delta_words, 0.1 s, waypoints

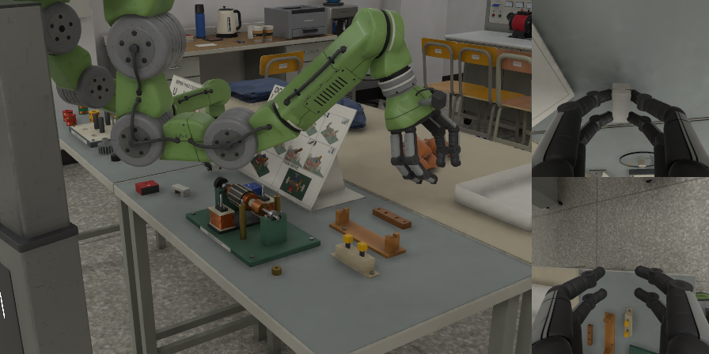R 285 366 1043, 43 90 -8, -78 32 -54, 41, tips 19 -29 147, 18 29 147, -18 29 147, -18 -29 147. L -181 647 1933, -10 96 27, -93 1 -36, 18, tips 18 18 146, 18 -17 145, -18 -17 145, -18 17 146. Base. Camera 1488, -1 34 94, 100 2 0

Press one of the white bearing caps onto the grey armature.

R right 1 near 1 tipaway 0 open 1t500501500i500500500m500500500r500500500 L right 19 up 38 near 54 tipnear 1 cw 8 tipright 6 close 15t500479490i500530484m500531484r500468483 B500500500
